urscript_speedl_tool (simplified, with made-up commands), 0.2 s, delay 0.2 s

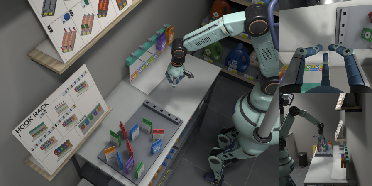R 185 1136 959, 0 100 0, -93 0 -36, 19, tips 0 -17 146, 15 9 146, -15 9 146. Base. Camera 2184, 0 79 62, 100 0 0

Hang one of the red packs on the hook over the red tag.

speedl(in_tool([0.146, 0.090, 0.035, 0.04, 0.02, -0.40]), a=5)
rq_move(221)
set_thumb([0.000, 0.000, 0.000])
set_index([0.000, 0.000, 0.000])
set_middle([0.000, 0.000, 0.000])
set_base([0.000, 0.000, 0.00])
